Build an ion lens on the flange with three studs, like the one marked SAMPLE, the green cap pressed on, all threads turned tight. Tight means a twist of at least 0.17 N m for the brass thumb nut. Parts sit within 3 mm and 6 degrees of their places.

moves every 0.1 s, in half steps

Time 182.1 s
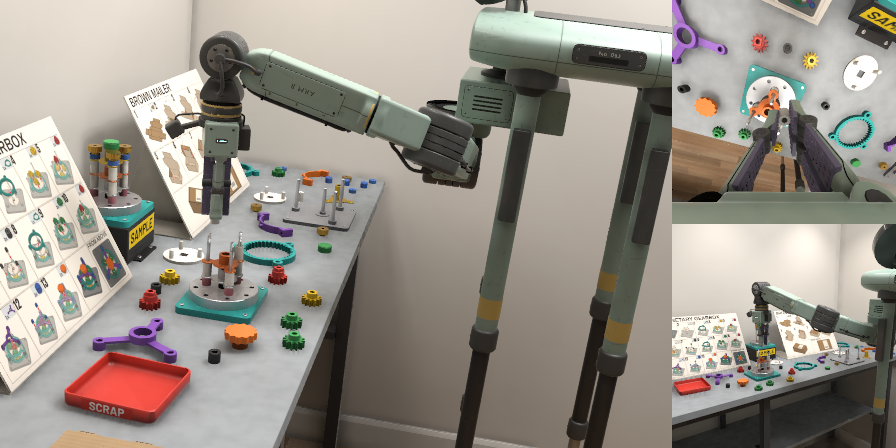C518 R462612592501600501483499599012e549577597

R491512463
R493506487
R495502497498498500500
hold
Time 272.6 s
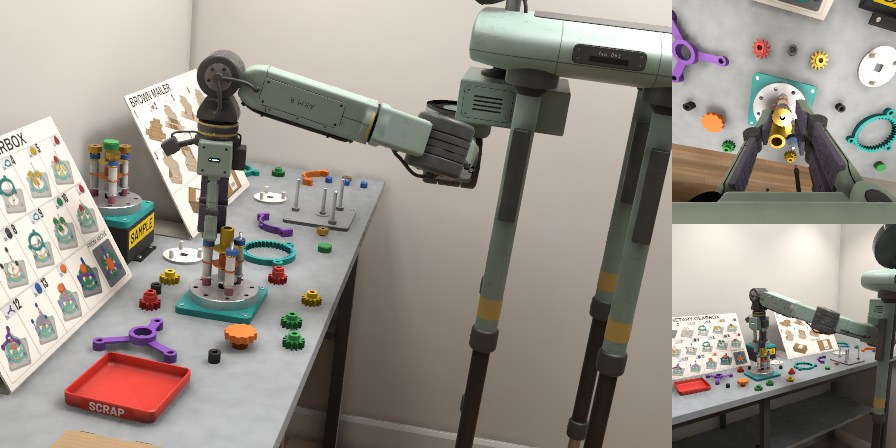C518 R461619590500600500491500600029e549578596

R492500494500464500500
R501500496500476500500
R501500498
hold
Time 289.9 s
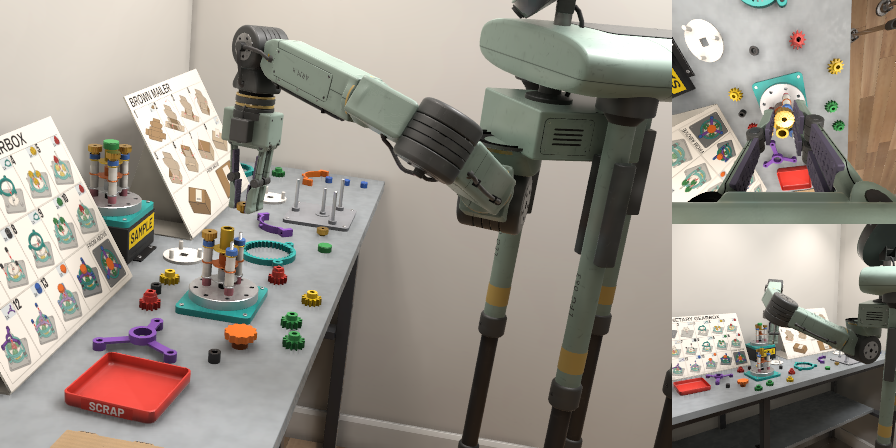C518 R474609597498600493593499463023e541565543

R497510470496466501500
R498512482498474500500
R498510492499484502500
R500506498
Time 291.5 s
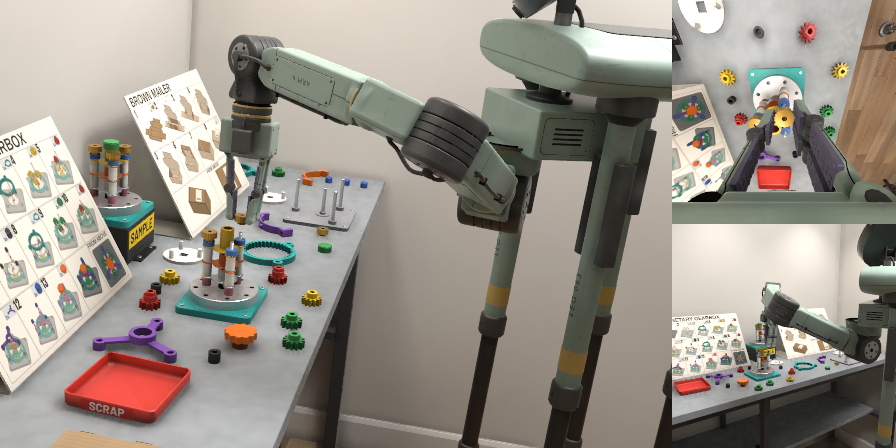C518 R473613594499600492598500479023e543564542

R500526498
R500520498
R500514500
R500512500500504500500
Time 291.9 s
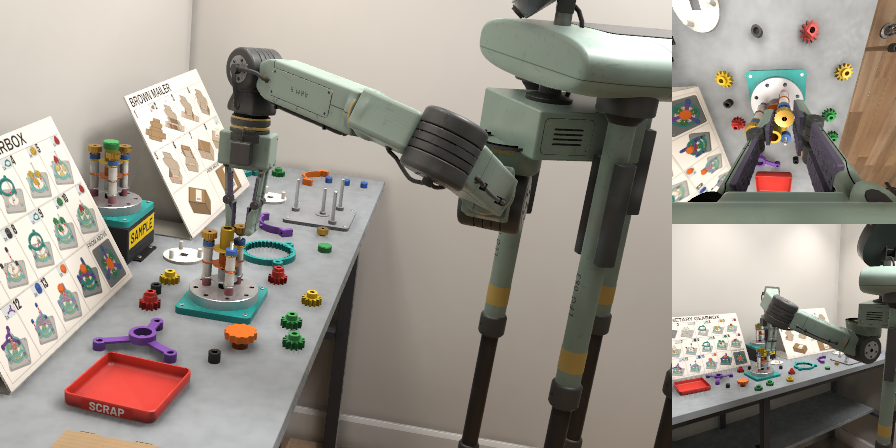C518 R473617594499600493598500479023e543567541

R500508500500520500500e501504498
R500504500500536500500
R500502500500544500500
R500502500500544500510
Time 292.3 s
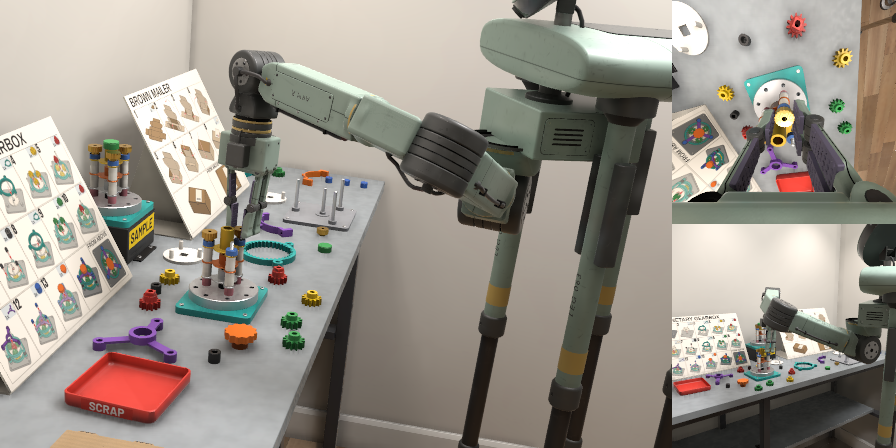C518 R473618594497600493591500458023e543569540

R500502500500528500505
hold
hold
R502500501502500500500
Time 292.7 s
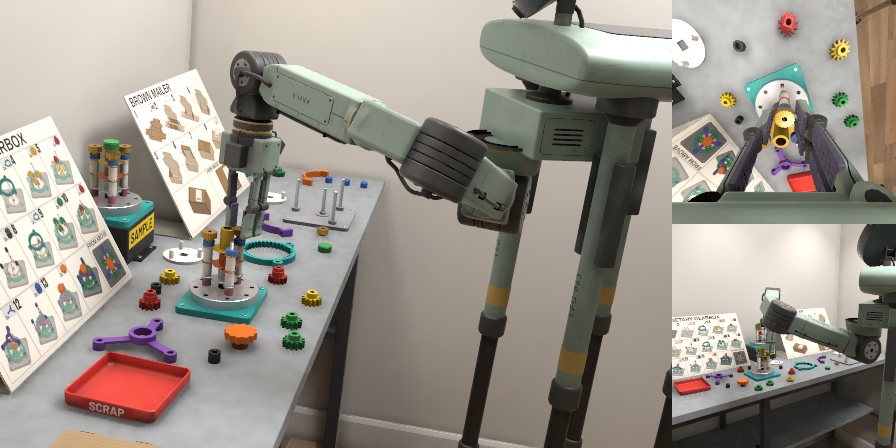C518 R473618594496600494585500447028e543570539

R507500504507500496500
R514502507511500493500
R515504513509500494500
R515504519
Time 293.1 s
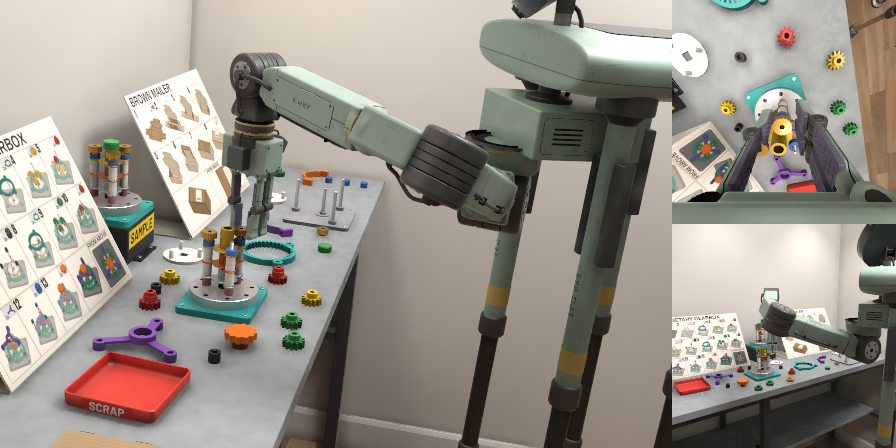C518 R476619596500600500585500447029e543573538

R504504519
R488500511
R475500481
R470500458
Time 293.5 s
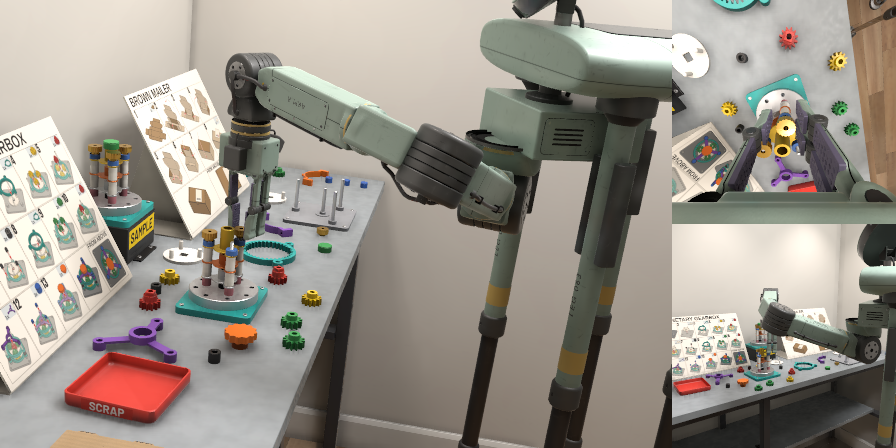C518 R474619595501600500585499447029e541573539

R481500463
R504500483
R524500515
R530500540
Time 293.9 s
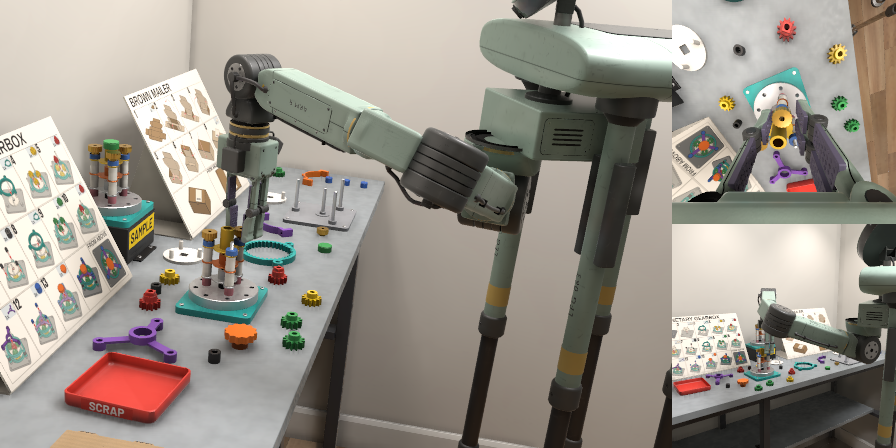C518 R475619595500600500585500447029e543573538

R517500539
R496500517
R476500483
R470500460
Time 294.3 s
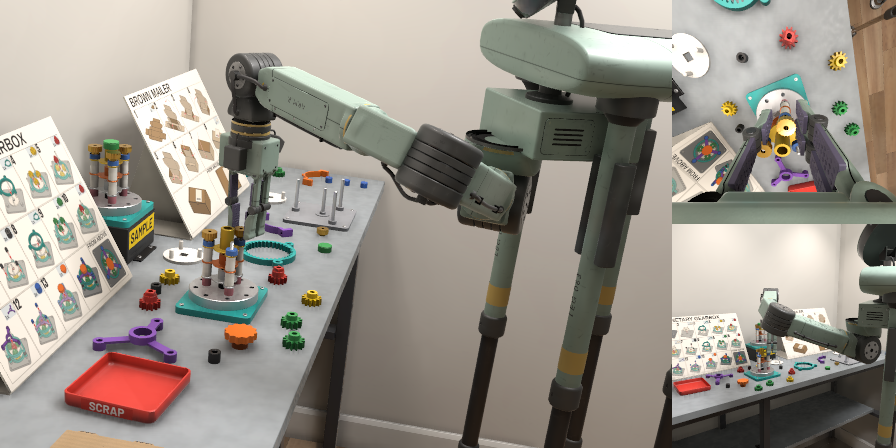C518 R473619595501600499585499447029e541573539

R483500463
R504500483
R522500515
R530500540
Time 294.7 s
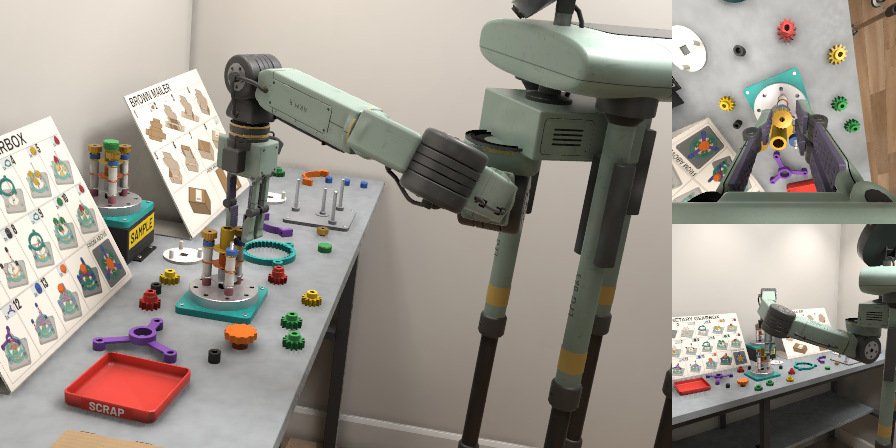C518 R475619595500600500585500447029e543574538

R517500537
R496500519
R476500483
R470500460
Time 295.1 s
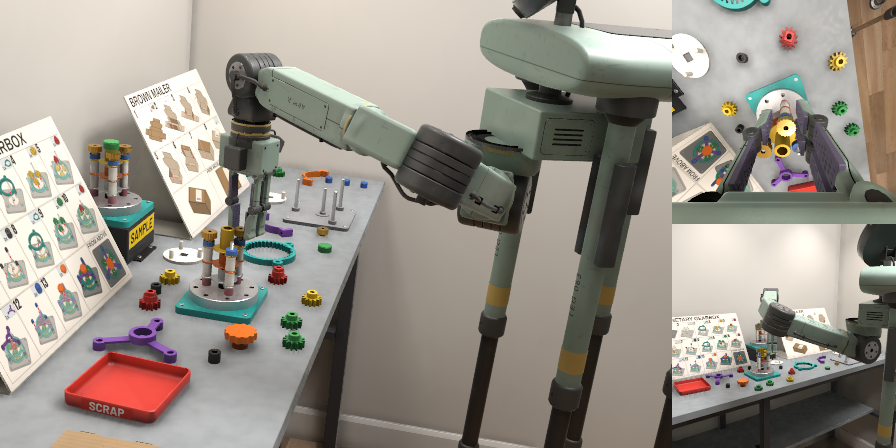C518 R474619595501600499585499447029e541573539

R481500463
R504500483
R524500515
R530500540
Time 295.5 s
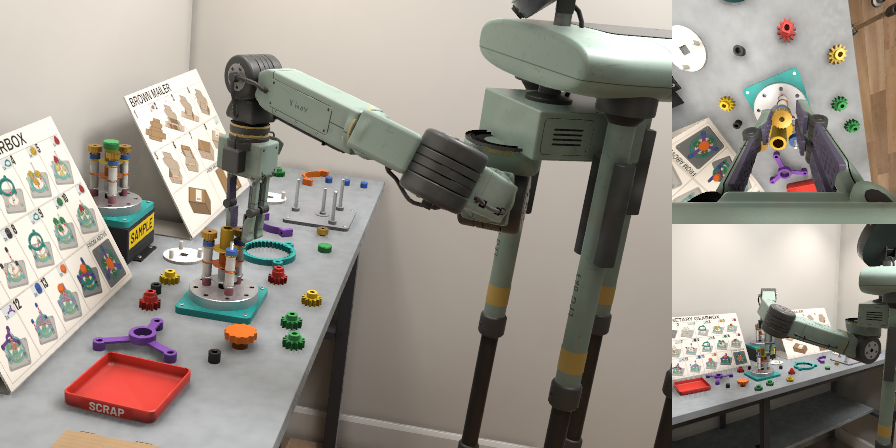C518 R475619595500600500585500447029e543574537

R517500537
R496500517
R476500483
R470500460
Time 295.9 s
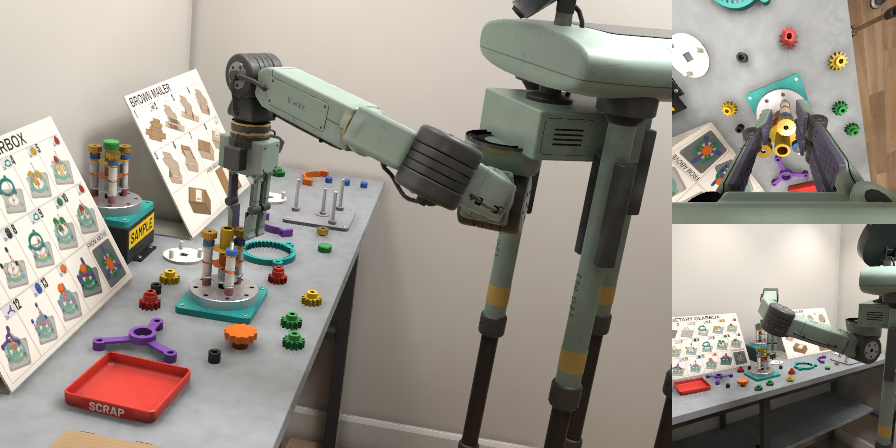C518 R474619597500600499585499447029e541573539

R483500463
R504500483
R522500517
R530500540
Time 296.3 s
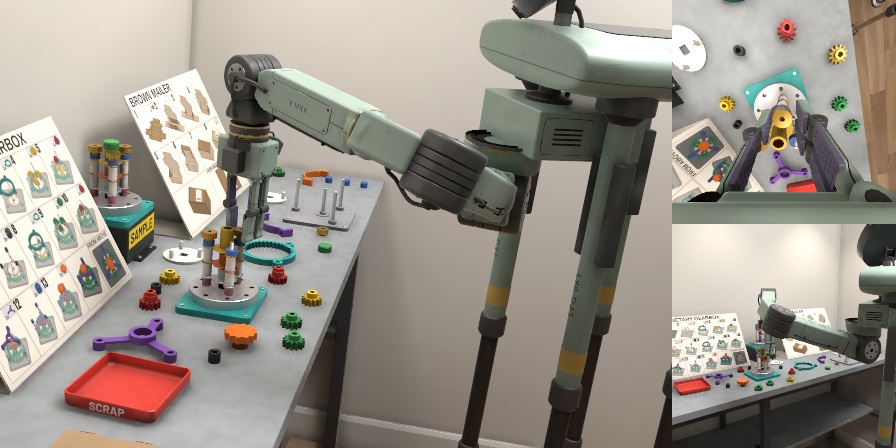C518 R474619593500600500585500447029e543574537

R517500537
R496498517
R476500485
R470500460
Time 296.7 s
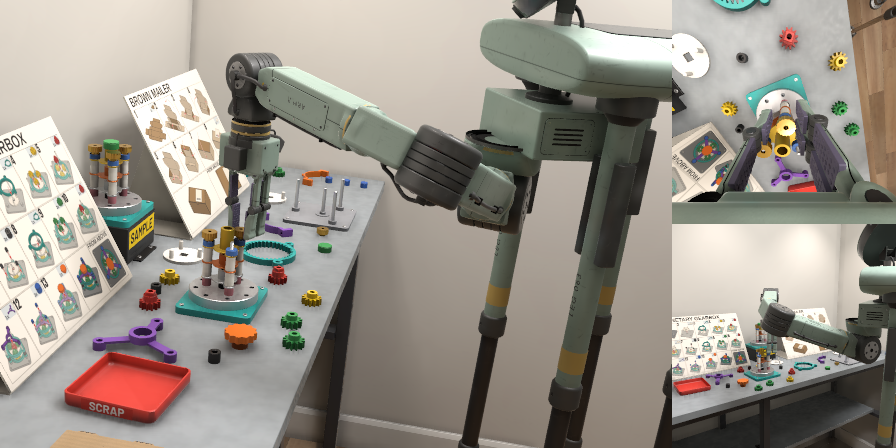C518 R474619597501600499585499447029e541573539

R481500463
R504502483
R524500513e512492497
R530500540e503484505
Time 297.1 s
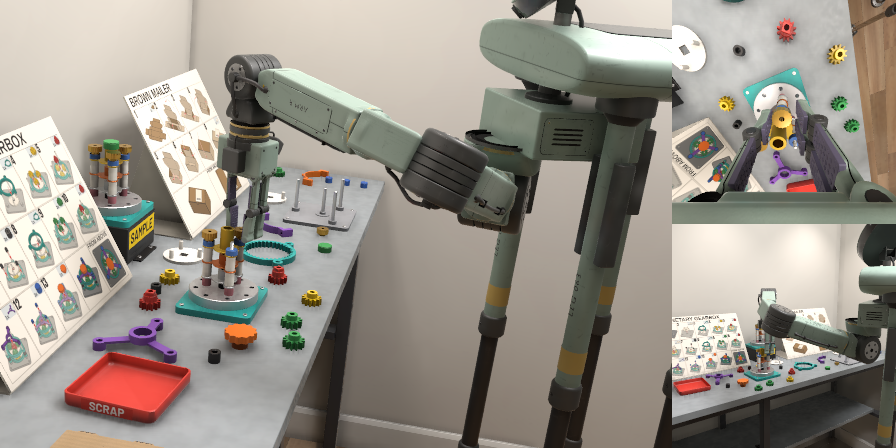C518 R474619593500600500585500447030e543574538

R517500537
R496498517
R476500483
R470500460
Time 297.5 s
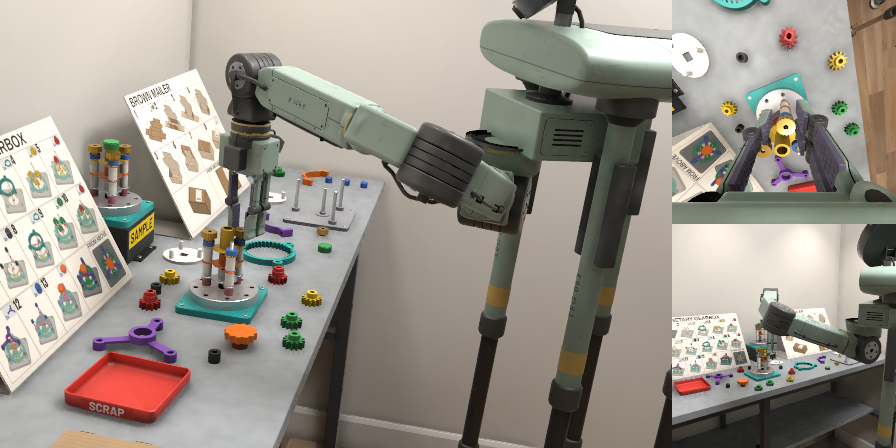C518 R473619595501600499585499447029e542572539

R484500465
R505500485
R522500515
R528500541
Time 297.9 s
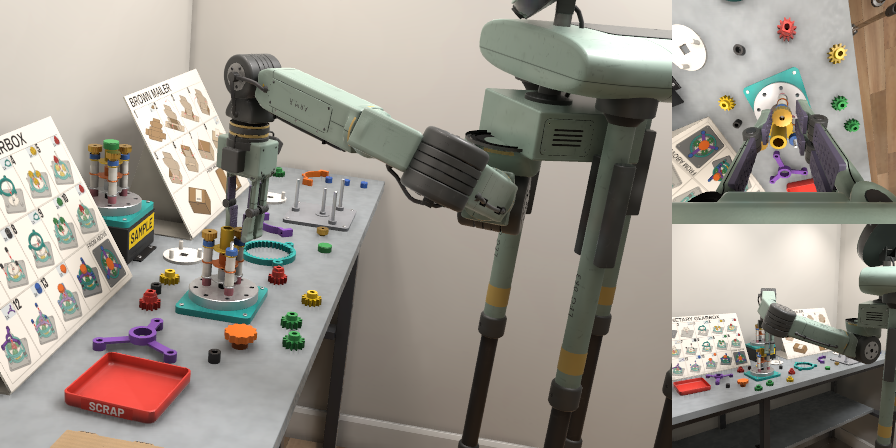C518 R474619595500600500585500447029e543573538

R517502539
R496500517
R476500483
R470500460
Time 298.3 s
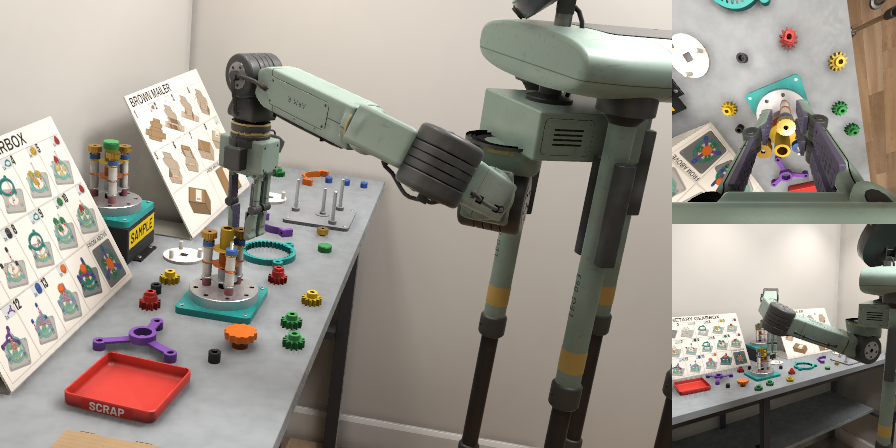C518 R474619597501600499585499447030e541572539

R483500463
R504500483
R522500515
R530500540
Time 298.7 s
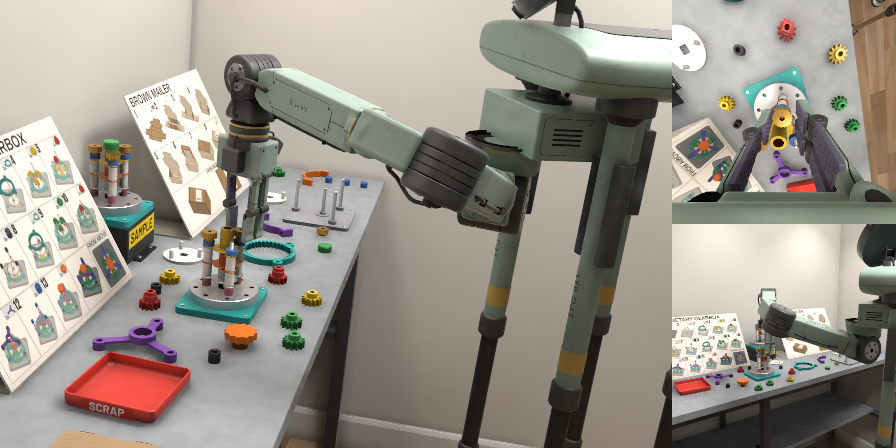C518 R474619593500600500585500447029e543573538

R517500539
R496500517
R476500483
R470500458
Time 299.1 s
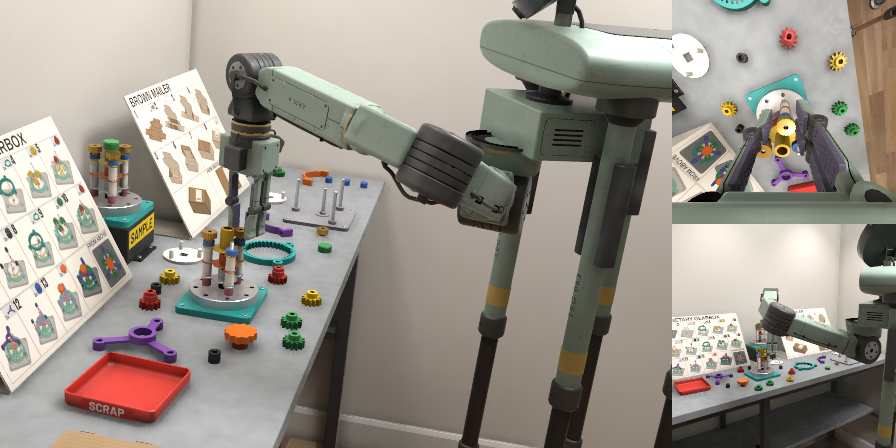C518 R473619595501600499585499447029e542572539

R481500463
R505500485
R524500515
R531500538
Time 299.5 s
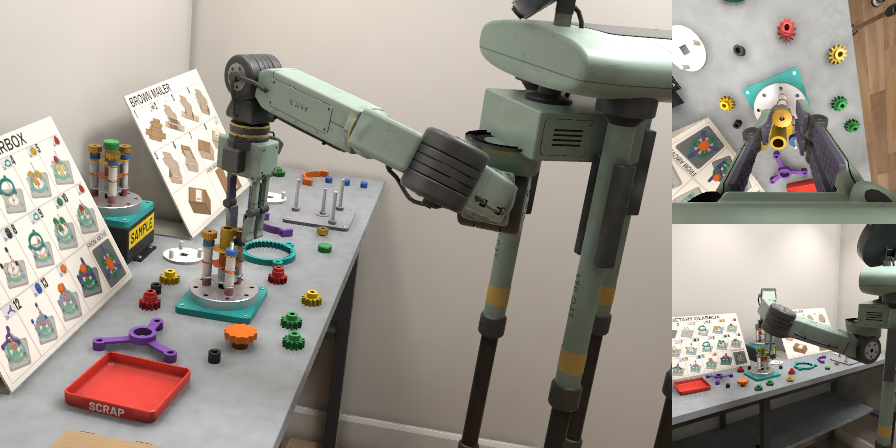C518 R474619593500600500585500447030e543573538

R524500533
R511500514
hold
hold
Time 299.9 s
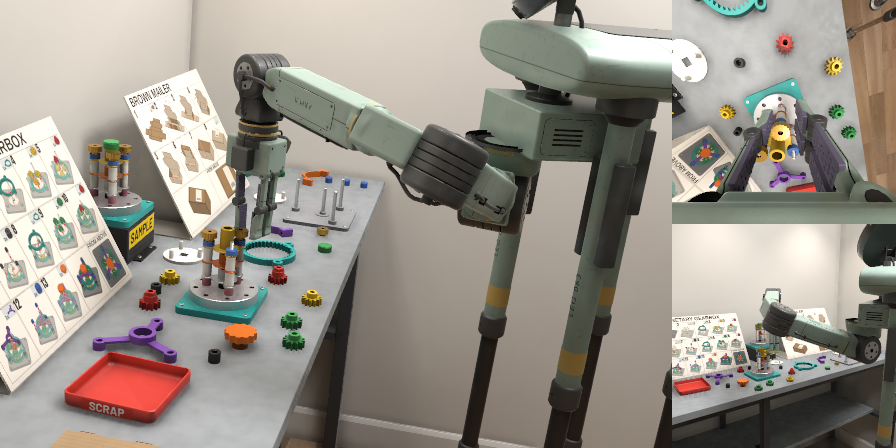C518 R477619598500600500585500447028e543572538

R493500506
R482500504
R473500482
R470500460
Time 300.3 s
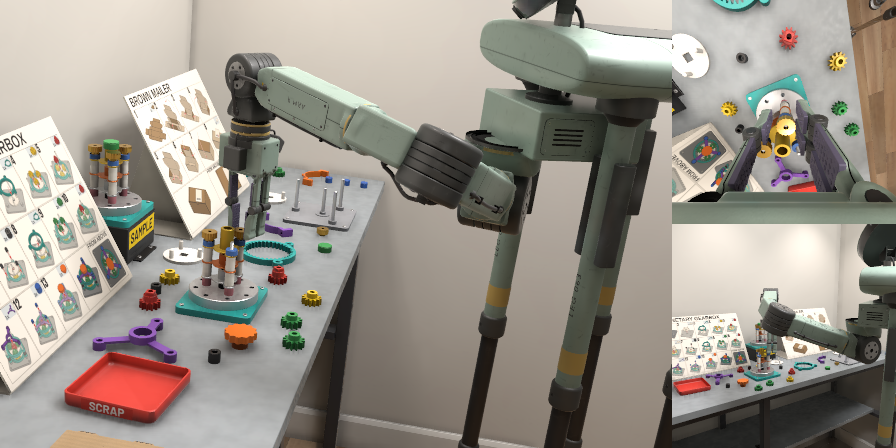C518 R474619595501600499585499447030e541573539

R481500463
R504500483
R524500515
R530500540
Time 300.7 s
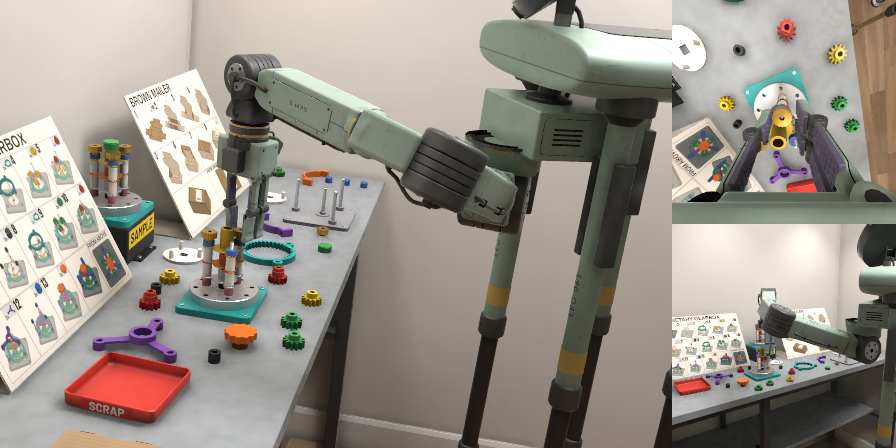C518 R474619593500600500585500447029e543573538

R517500539
R494500518
R476500483
R470500460
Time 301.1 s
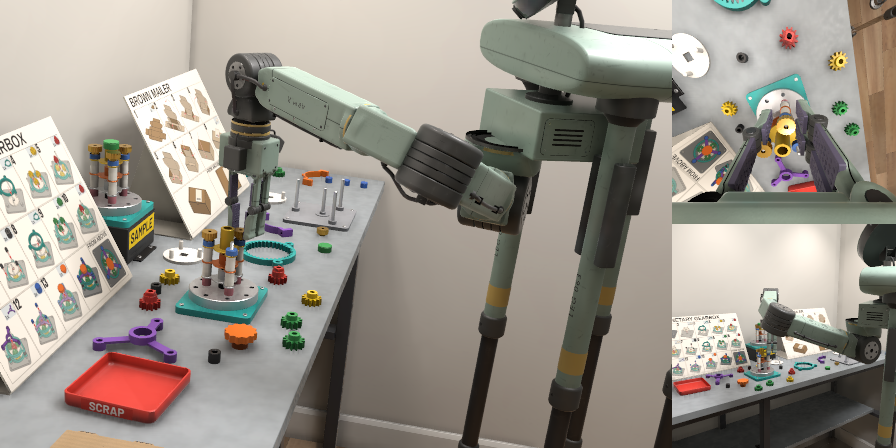C518 R474619597501600499585499447029e541573539

R483500463
R504500483
R522500515
R530500540
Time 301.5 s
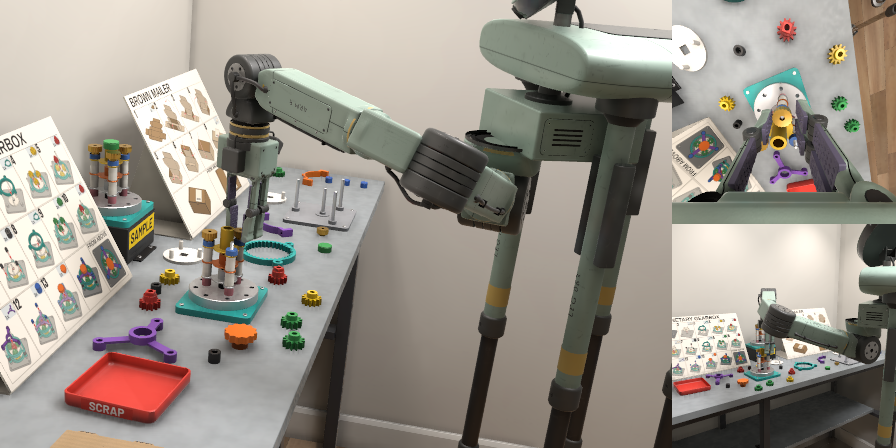C518 R474619593500600500585500447029e543574538

R517500537
R496500517
R476500483
R470500460
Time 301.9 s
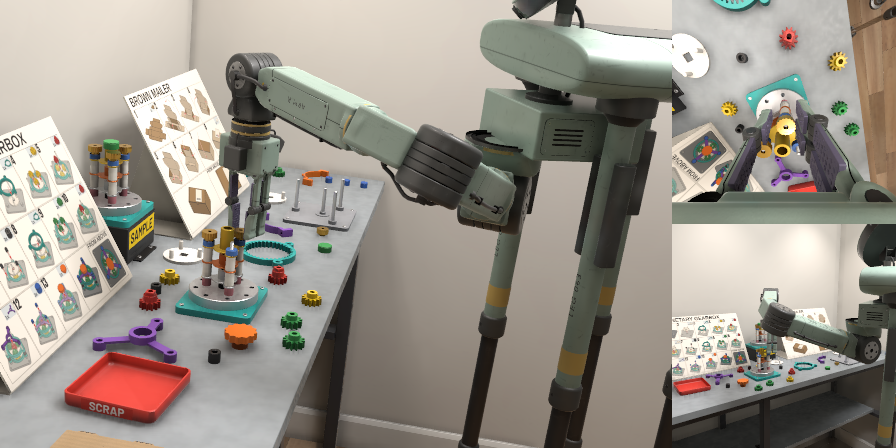C518 R473619595501600499585499447029e541573539

R481500463
R505502485
R522502515
R529500538e503486503
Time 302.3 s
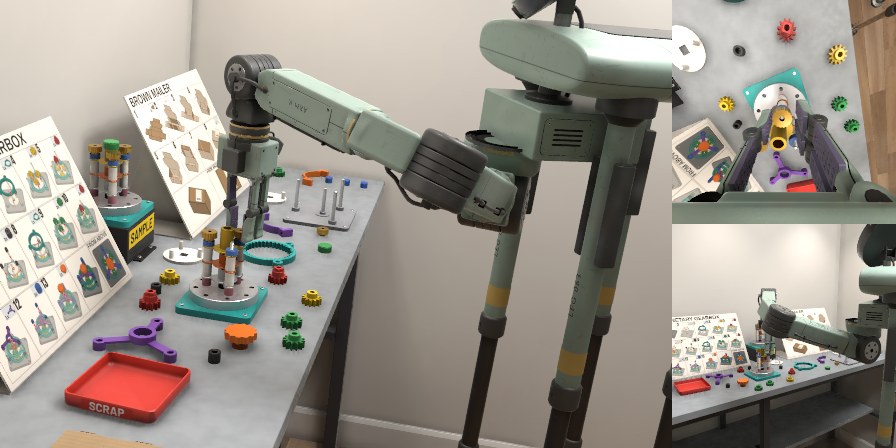C518 R474619595500600500585500447029e543574538

R517500537
R496498519
R476500483
R470500458
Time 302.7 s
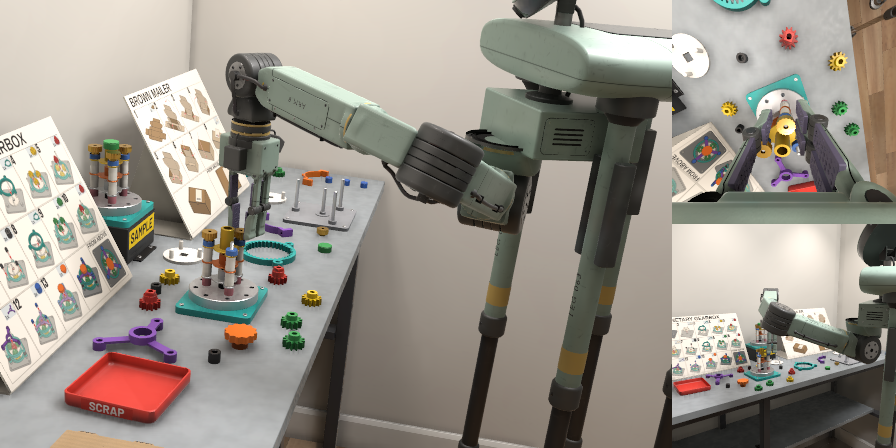C518 R473619595501600499585499447029e542572539

R481500463
R505500485
R524500515
R530500540
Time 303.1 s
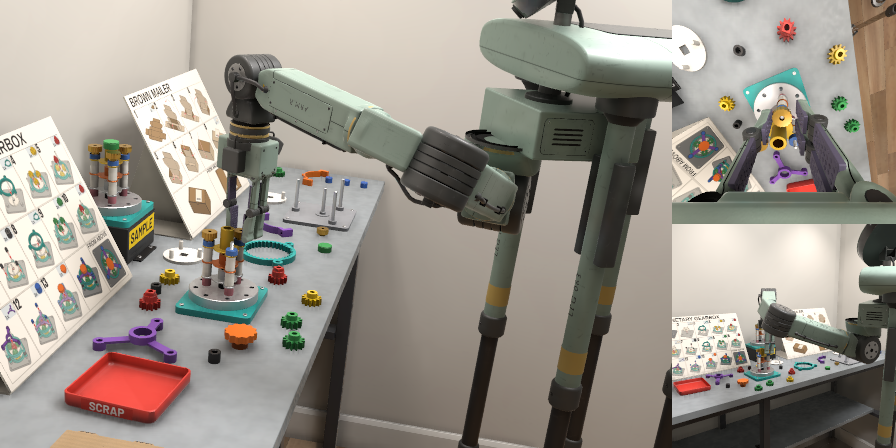C518 R474619595500600500585500447029e543573538

R517500537
R496500519
R476500483
R470500460
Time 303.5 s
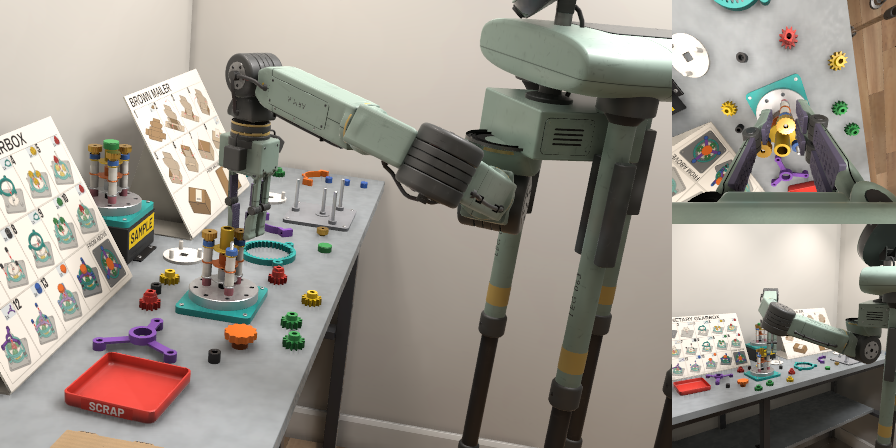C518 R473619595501600499585499447029e541572539

R482500465
R505500485
R524500515
R529500538
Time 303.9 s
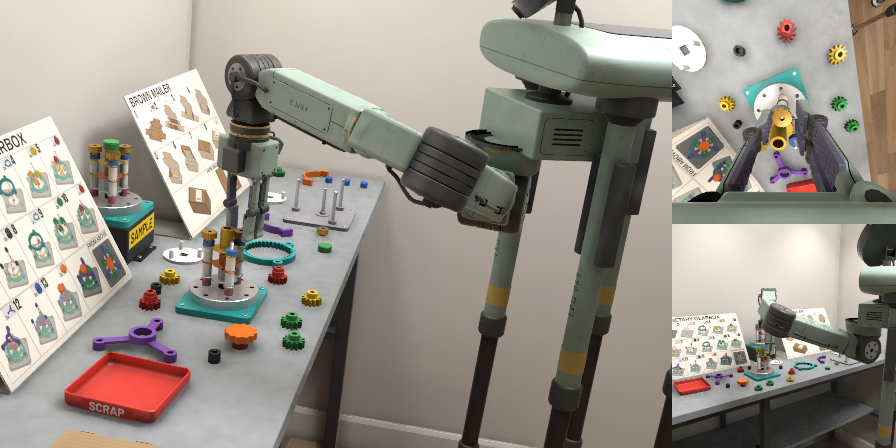C518 R474619594500600500585500447029e543573538

R517500537
R496500519
R476500485
R468500458
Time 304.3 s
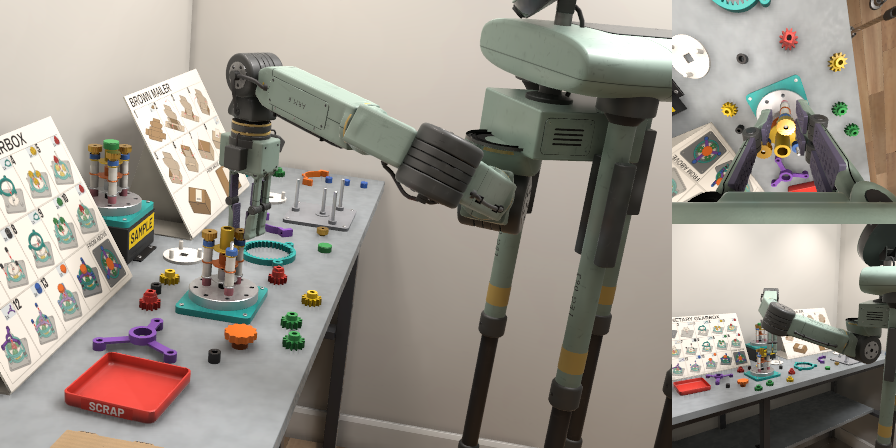C518 R474619596501600499585499447029e541572539

R481500461
R502502481
R521502512
R530500540
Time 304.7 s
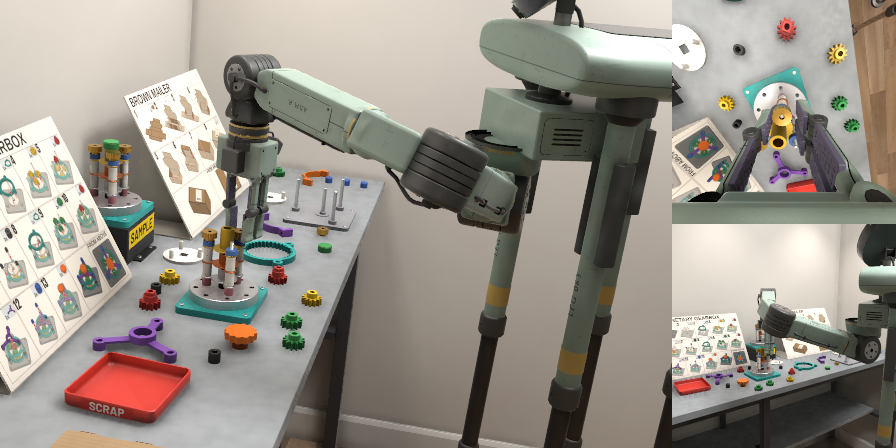C518 R474619593500600500585500447029e543573538

R517500539
R496500519
R476500485
R470500460
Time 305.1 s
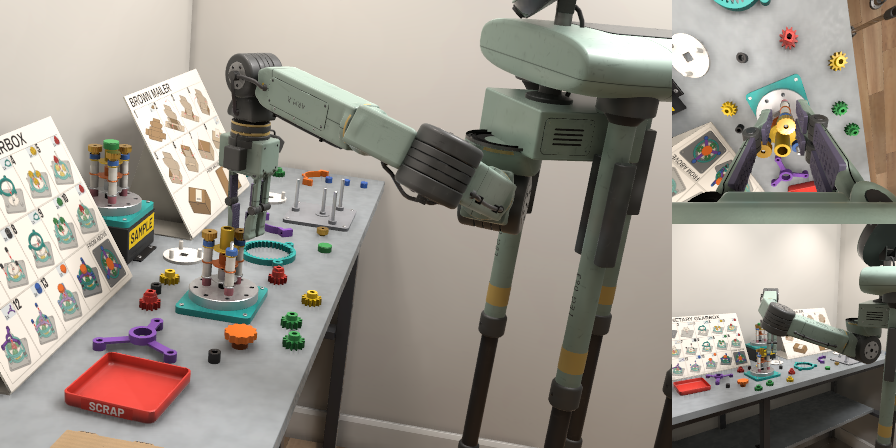C518 R474619595501600499585499447030e541573539

R483500463
R502502481500498500500
R513500503498484500500
R513498522499468502500
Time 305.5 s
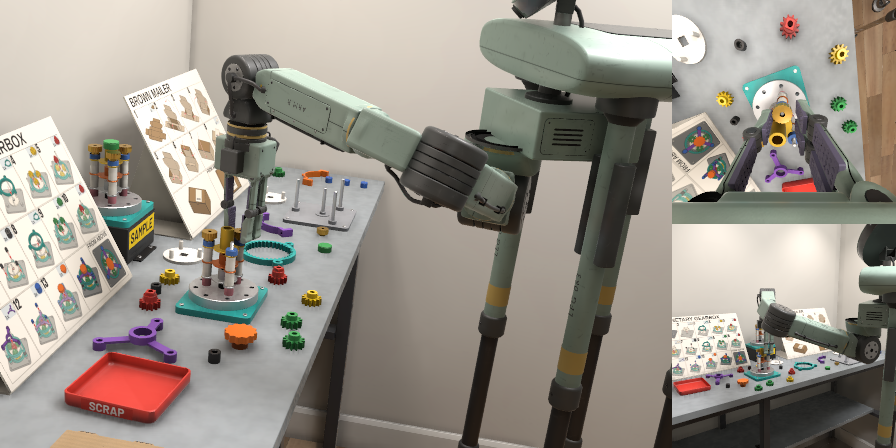C518 R473619593500600499589499454029e543573538

R507500521500462500500
R498500511500462500500
R495500503500476500500
hold
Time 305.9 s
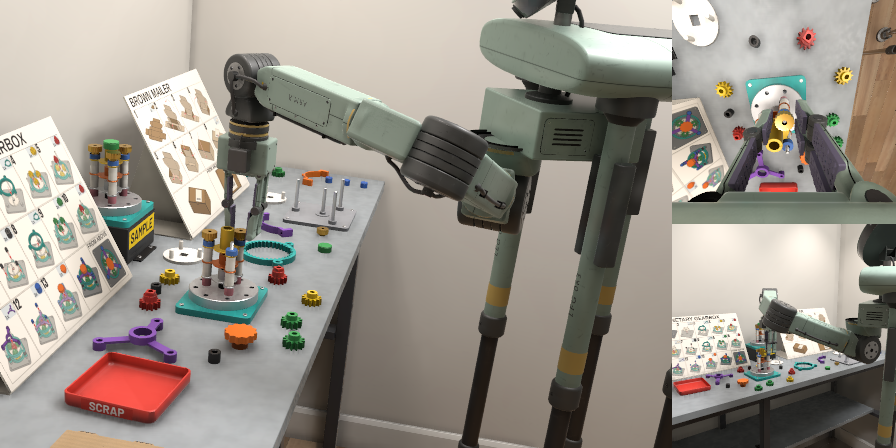C518 R473619595500600499597500474028e543570539

R500500500
R500500500500500500485
hold
R500500500
hold
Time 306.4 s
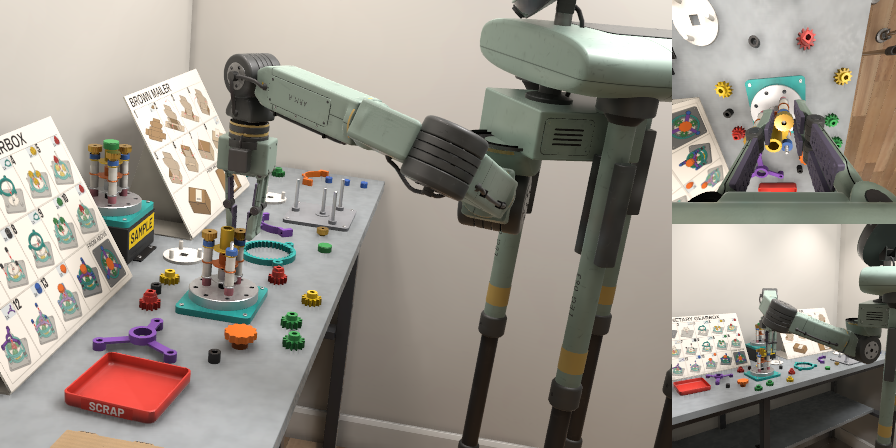C518 R474619595500600499597499475024e543570539

hold
hold
R500500500500504500500
R500500500500516500500
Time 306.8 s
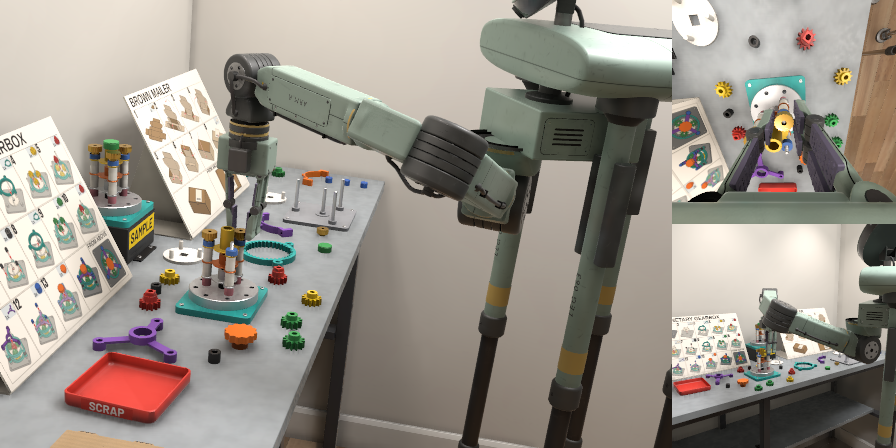C518 R474619595500600499597499474024e543570539

R500500500500530500500e503506495
R500500500500538500500
R500500498500538500500
R500500500502536500500
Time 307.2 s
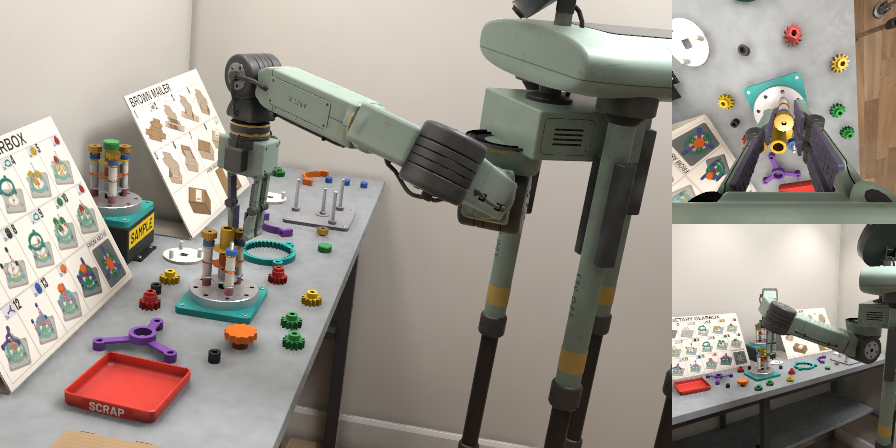C518 R474619595500600499589499455024e542572539

R500500500500534500500
R500500502500520500500
hold
hold
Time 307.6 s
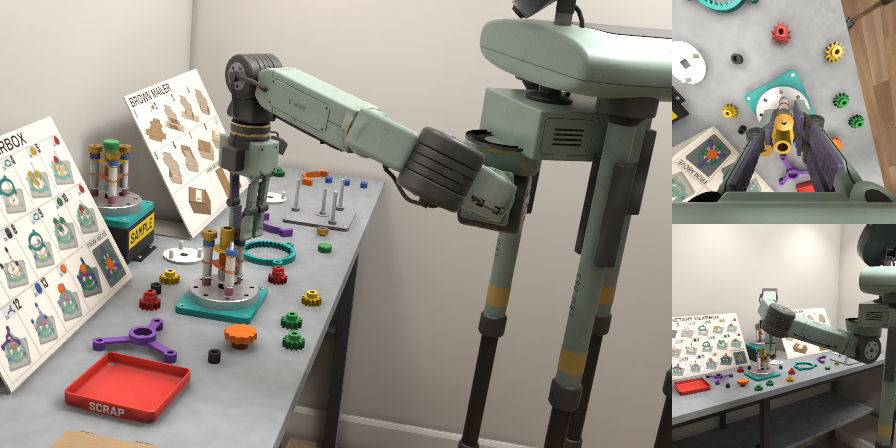C518 R474619595500600499579499439023e542573538

R500500500500516500500
R500500500500530500500
R500500500500534500500
R500500500500532500500
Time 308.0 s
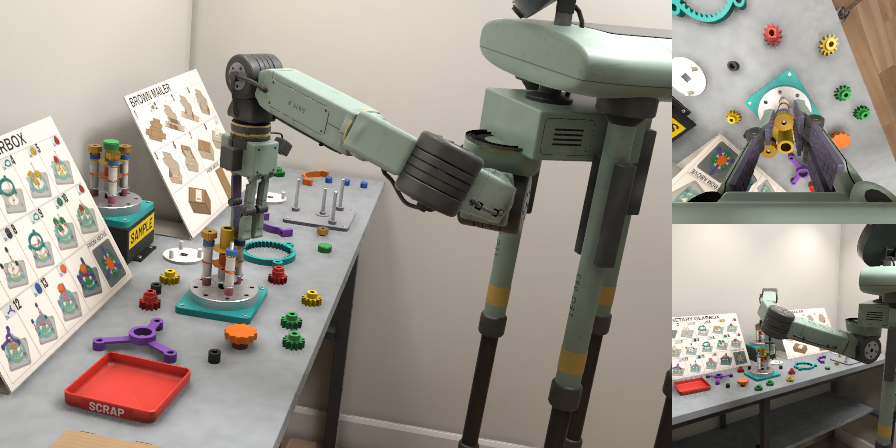C518 R474619595500600499568499427024e542575538

R500500500502520500500
hold
R500500502500502500500
hold
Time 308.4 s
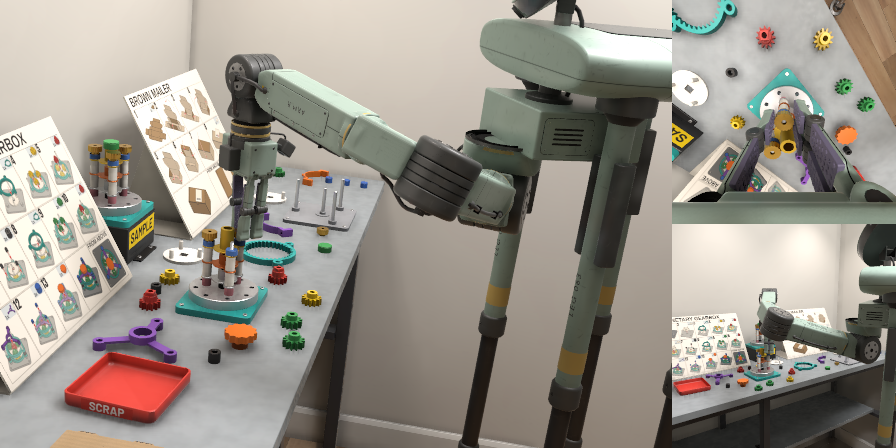C518 R474619595500600500562500422024e541576537

R500500502500500500510
R500500502500500500504
R500500500
hold
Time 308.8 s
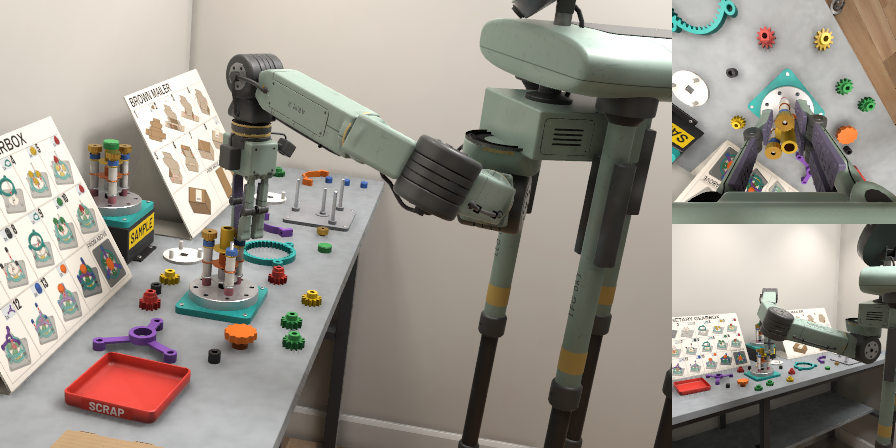C518 R474619595500600499562500421028e541576537

hold
hold
R500500500500486500500
R498500500500472500500
R498500500500466500500
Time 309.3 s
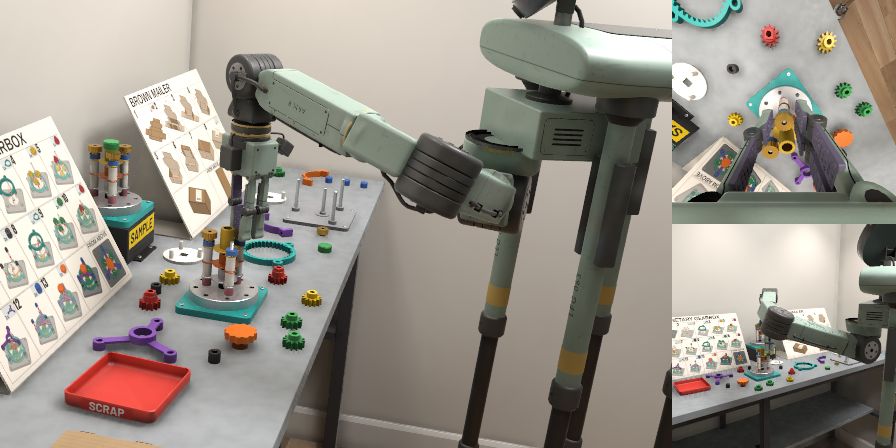C518 R474619595500600499569499428028e542575538

R499500502500466500500
R498500500500466500500
R498500500500466500500
R500500500500466500500
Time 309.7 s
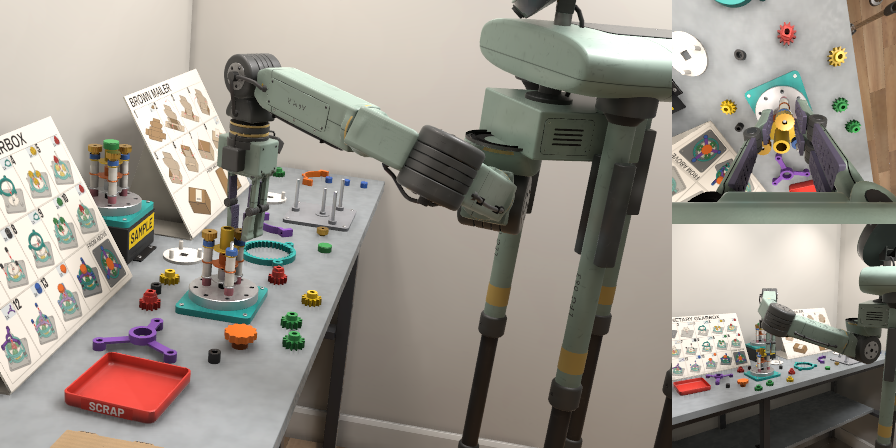C518 R474619595500600499584499445028e542573538

R500500500500466500500
R498500500500466502500
R498500500500468502500
R500500500500480500500
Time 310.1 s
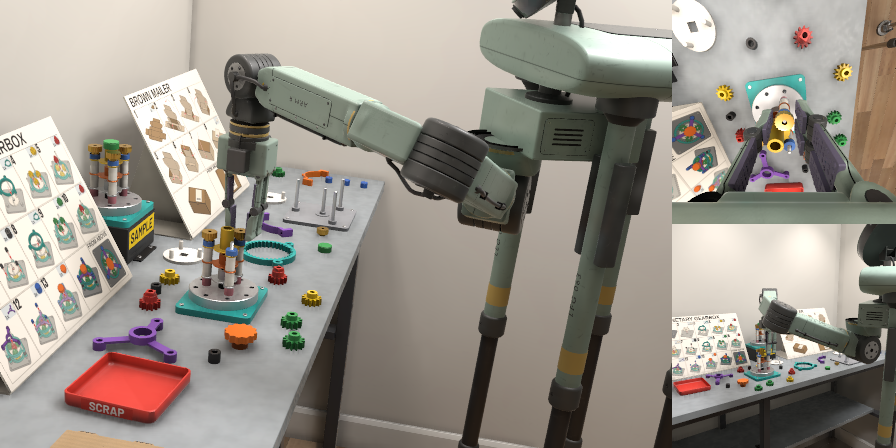C518 R474619595500600500595500468028e543570539

hold
hold
R500500500500500500485
hold
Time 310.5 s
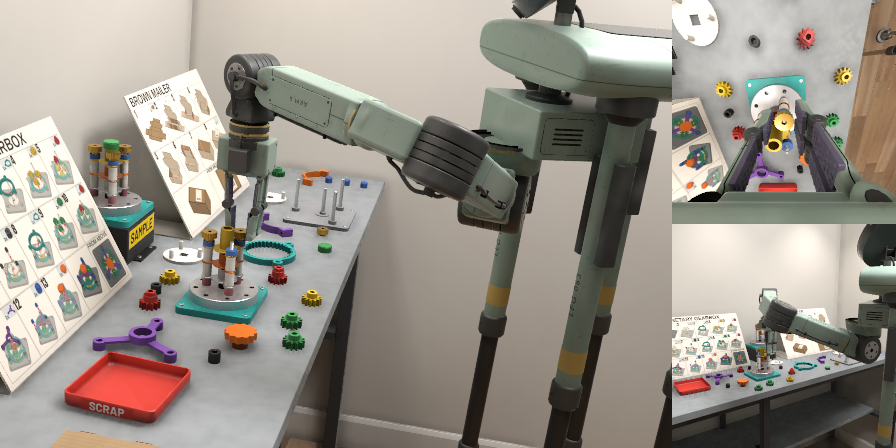C518 R474619595500600500597500474025e543570539

hold
hold
hold
hold
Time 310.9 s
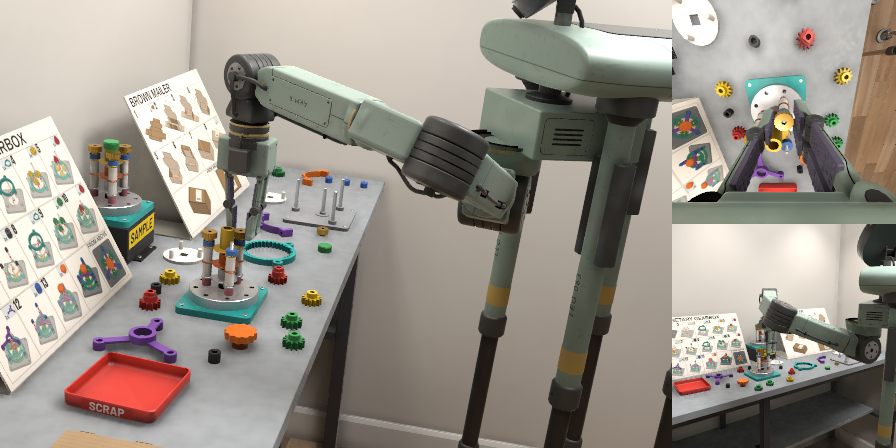C518 R474619595500600500597500474024e543570539

R498500500500504500500
R500500500500516500500
R500500500500530500500
R500500500500536500500
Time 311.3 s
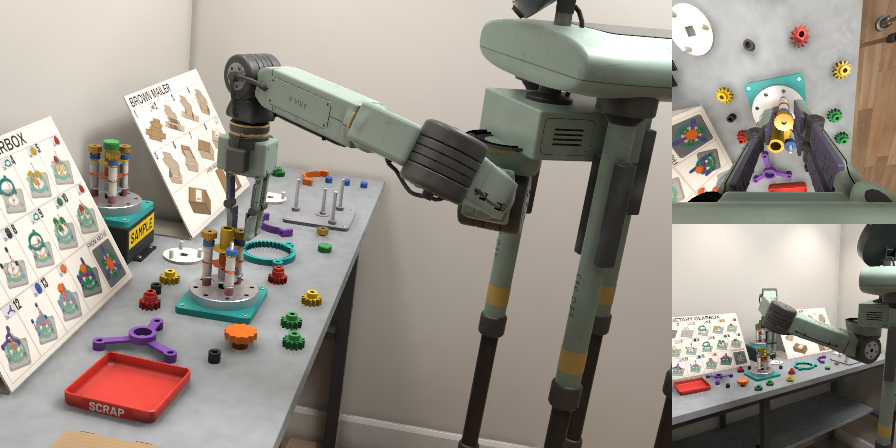C518 R474619595500600500594500465024e543571539

R500500500500540500500
R500500500500538500500
R500500500500534500500
R502500501500520500500
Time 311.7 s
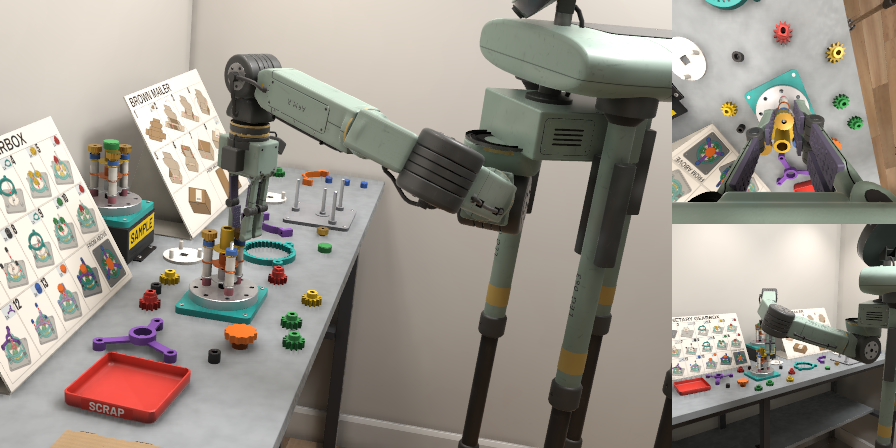C518 R474619595500600499580499440023e542574538

hold
hold
R500500502502516500500
R502500501502530500500
